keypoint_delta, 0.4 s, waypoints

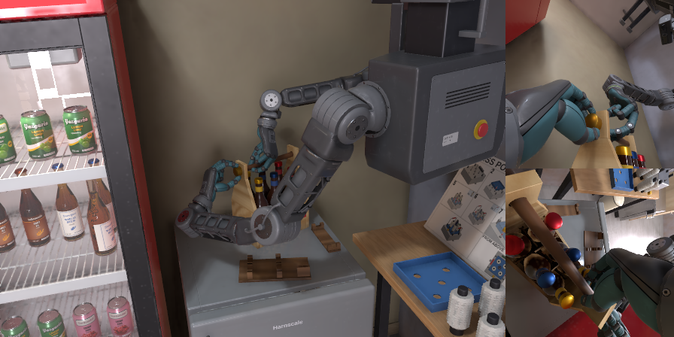R -26 575 1386, -64 76 8, 50 50 -71, 12, tips 15 31 124, 24 57 125, 6 58 125, -10 43 56. L -89 577 1347, 81 0 59, 24 91 -33, 25, tips 15 -28 124, 24 -67 125, 7 -67 125, -10 -43 56. Base. Camera 843, -2 39 92, 100 6 0

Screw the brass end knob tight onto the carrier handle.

R499500499507505493495494509t502516495i499496499m499491496r500500500 L498498500496488506508513490t500491497i499505499m500504499r500500500 B500500500
